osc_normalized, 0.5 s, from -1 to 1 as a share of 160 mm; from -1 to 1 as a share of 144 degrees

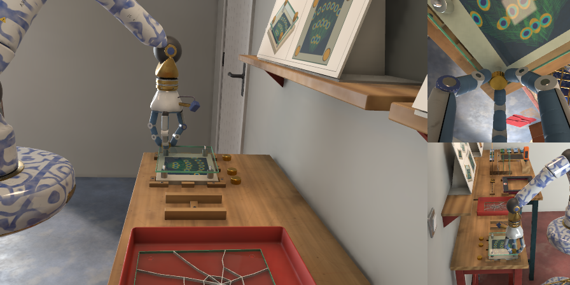R 434 234 52, 0 0 -100, -90 -44 0, 24, tips 0 -20 147, 17 8 146, -16 12 147. Base. Camera 462 -717 342, 11 95 -29, 99 -10 6

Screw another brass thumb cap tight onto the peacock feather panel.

[0.181, 0.005, 0.172, -0.003, -0.008, 0.217, 0.40, 0.000, -0.061, 0.001, 0.043, 0.037, 0.001, -0.046, 0.016, 0.000, 0.000, 0.000, 0.000]
